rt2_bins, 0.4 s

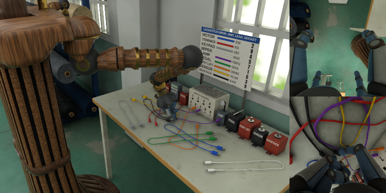R 631 -245 816, 25 -33 -91, 56 -72 41, 0, tips 0 33 125, 17 0 170, 0 -29 67, -18 0 170. L 399 650 1162, 0 0 -100, 67 -74 0, 195, tips 0 110 179, 110 0 179, 0 -110 179, -110 0 179. Base. Camera -351 -1149 1640, 57 69 -45, 77 -64 -2

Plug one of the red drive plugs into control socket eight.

0 130 127 120 127 126 126 255 128 128 128 117 127 117 128 128 128 139 127 120 128 128 128 128 128 128 0 128 128 128 128 128 128 128 128 128 128 128 128 128 128 128
